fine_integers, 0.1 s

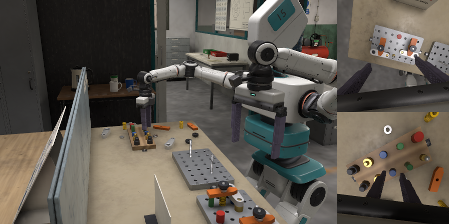R 504 -438 923, 0 0 -100, -75 -67 0, 41. L 499 360 1127, 0 0 -100, 17 -99 0, 128. Base. Camera 1066 963 1476, -42 -86 -30, -90 44 0
50443,-43847,92293,-28628,12836,17,4060,49875,36017,112677,-31296,-2660,2,12800,0,0,0

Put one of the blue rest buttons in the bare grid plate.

50450,-43826,91809,-28629,12827,12,4060,49879,36011,112679,-31298,-2659,0,12800,-17,-2,2
